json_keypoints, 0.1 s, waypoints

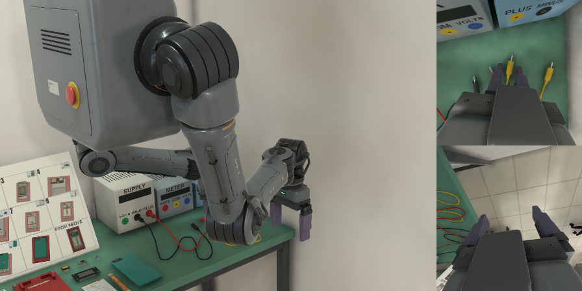R 463 -22 114, 0 0 -100, 0 -100 0, 94. L 483 355 32, 14 35 -93, 93 -38 0, 28. Base. Camera -435 -935 764, 57 76 -31, 80 -60 -4
{"right": {"points": [462.7, -22.1, 234.3, 462.8, 34.9, 114.3, 462.8, -79.1, 114.3]}, "left": {"points": [465.9, 312.8, 143.4, 504.6, 345.5, 32.0, 460.7, 363.5, 32.2]}, "base": [0.0, 0.0, 0.000]}

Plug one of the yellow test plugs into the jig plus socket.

{"right": {"points": [462.8, -22.0, 233.7, 462.8, 35.0, 113.7, 462.8, -79.0, 113.7]}, "left": {"points": [465.7, 312.9, 127.3, 504.6, 345.5, 16.1, 460.7, 363.5, 16.1]}, "base": [0.1, -0.1, 0.000]}
